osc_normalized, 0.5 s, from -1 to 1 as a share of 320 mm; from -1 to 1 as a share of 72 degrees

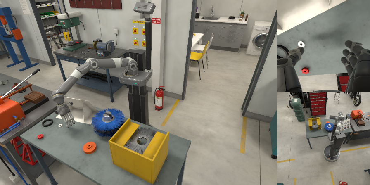R 680 -389 130, -2 -4 -100, 34 94 -5, 121, tips 0 -73 176, 30 71 178, 0 71 178, -30 72 178. Base. Camera 1520 724 1192, -76 -34 -55, -38 93 -4

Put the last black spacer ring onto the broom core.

[-0.002, -0.079, -0.051, 0.029, -0.009, -0.013, -0.59, 0.000, 0.000, 0.000, 0.000, 0.000, 0.000, 0.000, 0.000, 0.000, 0.000, 0.000, 0.000, 0.000, 0.000, 0.000]
